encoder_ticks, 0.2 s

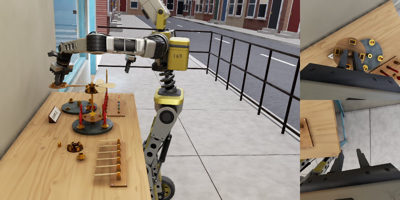R joints 93 101 -107 130 -102 68 10, 307 -380 152, 19 7 -98, 34 -94 0, 40. L joints 98 43 -108 88 -89 56 16, 566 194 192, 33 -18 -93, -49 -87 0, 17. Torso joints 465. Base. Camera -89 1555 610, 10 -94 -33, -99 -13 5
3103,3199,835,3527,892,2822,2165,40,3166,2536,815,3047,1030,2688,2232,17,465,0,0,2048

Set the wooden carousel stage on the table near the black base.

3103,3199,835,3527,892,2822,2164,41,3160,2467,827,3069,1022,2683,2247,0,464,0,0,2048
